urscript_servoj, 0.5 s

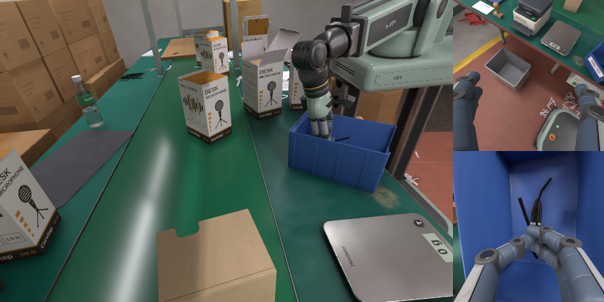R joints 57 83 12 9 -101 -19, 273 -451 835, -4 33 -94, 78 -58 -23, 0, tips 0 0 142, 12 5 146, -12 4 147. L joints -6 104 9 33 -77 39, 549 -16 1042, 35 -58 -74, -84 -54 2, 126, tips 0 75 145, 12 -74 147, -12 -74 147. Torso joints 607. Camera 848 -739 1210, -83 0 -56, 5 100 -8
servoj([1.0012, 1.4528, 0.012, 0.1524, -1.7579, -0.3290]) # right
rq_move(255) # right
set_thumb([0.000, 0.000, 0.142]) # right
set_index([0.012, 0.005, 0.146]) # right
set_middle([-0.012, 0.004, 0.147]) # right
servoj([-0.1079, 1.8189, 0.009, 0.5827, -1.3501, 0.6882]) # left
rq_move(0) # left
set_thumb([0.000, 0.075, 0.145]) # left
set_index([0.012, -0.074, 0.147]) # left
set_middle([-0.012, -0.074, 0.147]) # left
set_torso([0.607])

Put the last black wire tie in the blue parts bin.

servoj([0.9934, 1.3750, 0.012, 0.1537, -1.6776, -0.3319]) # right
set_thumb([0.000, 0.018, 0.130]) # right
set_index([0.012, -0.014, 0.136]) # right
set_middle([-0.012, -0.016, 0.135]) # right
